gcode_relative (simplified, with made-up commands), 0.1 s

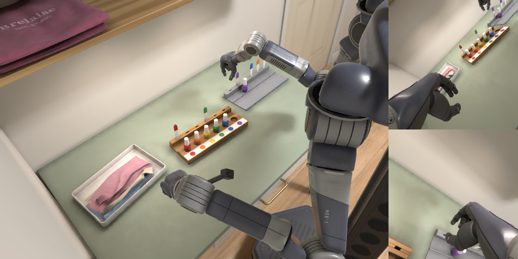R 564 -255 148, 8 -3 -100, 93 -36 9, 11, tips 15 28 124, 15 66 126, 7 43 74, -10 40 66, -21 39 59. L 394 349 158, 8 -4 -100, -86 50 -9, 21, tips 15 -28 124, 23 -65 125, 6 -65 125, -10 -40 66, -21 -39 59. Base. Camera 64 702 895, 43 -57 -70, -84 -53 -8

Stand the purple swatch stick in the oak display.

T1 G91 G1 X-0.8 Y-18.1 Z0.0 A0.0 B0.1 C0.2 S11.3
T2 G91 G1 X0.0 Y0.0 Z0.0 A0.0 B0.0 C0.0 S21.5
